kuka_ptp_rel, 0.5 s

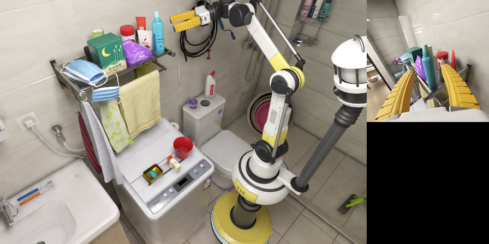R joints 101 8 63 77 71 94, 166 -575 1613, 85 -49 -21, -50 -87 0, 72. Torso joints 141. Camera 855 252 2076, -47 -52 -71, -74 67 0

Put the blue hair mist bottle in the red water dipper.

PTP_REL {A1 -6.88, A2 3.17, A3 1.59, A4 -0.59, A5 -6.71, A6 1.66}
GRIP(71.6)
